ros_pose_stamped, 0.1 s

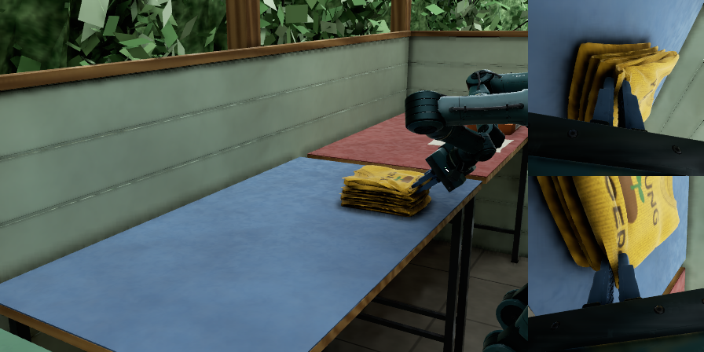R 420 -64 867, 77 1 -64, 64 -1 77, 8. L 419 73 866, 77 -1 -64, 64 1 77, 7. Base. Camera -13 1656 1354, 49 -83 -27, -86 -50 -2
right_pose: {position: {x: 0.4205, y: -0.0639, z: 0.8669}, orientation: {x: 0.642, y: 0.637, z: 0.307, w: 0.296}}
right_gripper: {position: 0.0078}
left_pose: {position: {x: 0.4193, y: 0.0733, z: 0.8658}, orientation: {x: 0.638, y: 0.641, z: 0.298, w: 0.304}}
left_gripper: {position: 0.0072}
base: {forward: 0.0000, left: 0.0000, turn_left: 0.000}

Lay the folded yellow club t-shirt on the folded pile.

right_pose: {position: {x: 0.4148, y: -0.0635, z: 0.8638}, orientation: {x: 0.641, y: 0.635, z: 0.309, w: 0.300}}
right_gripper: {position: 0.0070}
left_pose: {position: {x: 0.4129, y: 0.0731, z: 0.8627}, orientation: {x: 0.637, y: 0.641, z: 0.300, w: 0.307}}
left_gripper: {position: 0.0044}
base: {forward: 0.0000, left: 0.0002, turn_left: 0.000}
